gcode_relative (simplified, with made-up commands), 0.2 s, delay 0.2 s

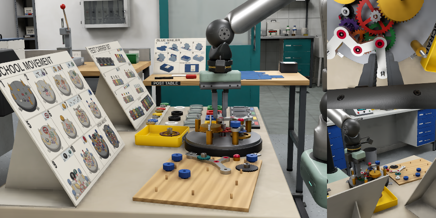R 401 136 78, 0 0 -100, 100 10 0, 13. Base. Camera 411 1383 337, 12 -97 -19, -99 -12 -2

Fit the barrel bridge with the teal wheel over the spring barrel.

G91 G1 X0.0 Y0.0 Z2.4 A0.0 B0.0 C0.0 S27.4
